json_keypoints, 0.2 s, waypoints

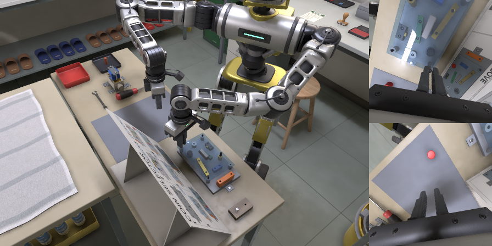R 372 -251 96, 0 0 -100, 78 63 0, 18. L 476 -95 63, 0 0 -100, 97 -23 0, 7. Base. Camera 1008 202 803, -61 -33 -73, -47 88 0
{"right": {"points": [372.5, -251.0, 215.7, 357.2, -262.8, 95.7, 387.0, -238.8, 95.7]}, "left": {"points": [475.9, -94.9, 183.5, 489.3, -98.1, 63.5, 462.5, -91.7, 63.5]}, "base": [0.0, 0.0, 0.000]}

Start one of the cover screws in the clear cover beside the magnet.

{"right": {"points": [372.5, -251.0, 215.6, 357.2, -262.8, 95.7, 387.0, -238.8, 95.6]}, "left": {"points": [476.1, -94.9, 178.9, 485.9, -97.1, 58.9, 466.4, -92.5, 58.9]}, "base": [-0.1, 0.1, 0.000]}
